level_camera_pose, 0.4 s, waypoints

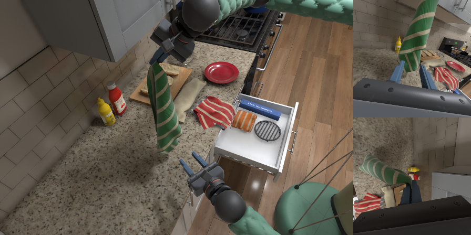R -99 408 565, -65 75 16, -72 -67 18, 2. L -16 696 394, -54 14 83, 84 0 55, 40. Base. Camera 1366, -6 76 64, 100 8 0
R475602391435575516428433518002 L496674348446514583584500555040 B500500500

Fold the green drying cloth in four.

R475602391435574516428433518000 B499500500
